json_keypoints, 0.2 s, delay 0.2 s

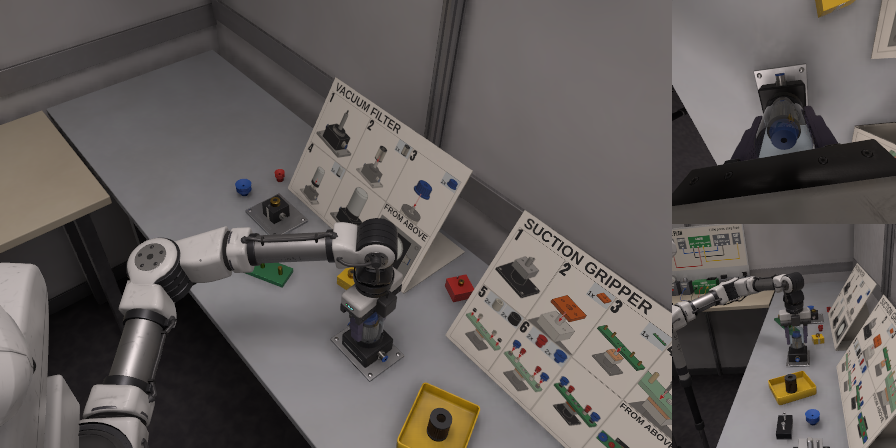R 696 250 82, -1 1 -100, 88 48 0, 54. Camera 447 -354 1010, 20 67 -71, 96 -28 1
{"arm": {"points": [696.6, 249.2, 202.3, 663.2, 232.4, 82.3, 728.7, 267.9, 82.2]}}

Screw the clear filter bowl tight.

{"arm": {"points": [694.8, 250.0, 201.3, 665.8, 261.8, 81.0, 725.3, 236.9, 81.5]}}
